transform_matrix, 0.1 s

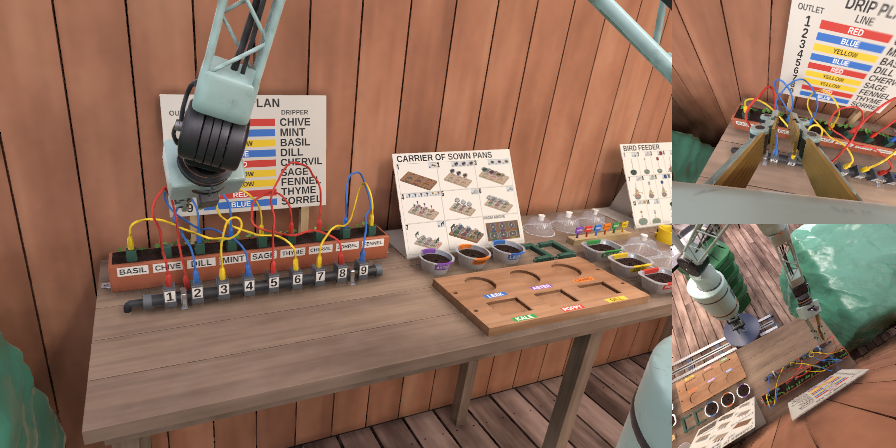R 515 -802 251, 3 -82 -58, -100 -6 3, 20. Base. Camera 593 164 602, -35 -85 -38, -93 36 6
matrix: 0.064 -0.997 0.034 0.515 -0.573 -0.064 -0.817 -0.802 0.817 0.033 -0.576 0.251; gripper: 0.020
base: 0.000 0.000 0.000

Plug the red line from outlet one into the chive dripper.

matrix: 0.084 -0.988 0.132 0.534 -0.502 -0.156 -0.850 -0.837 0.861 0.006 -0.509 0.234
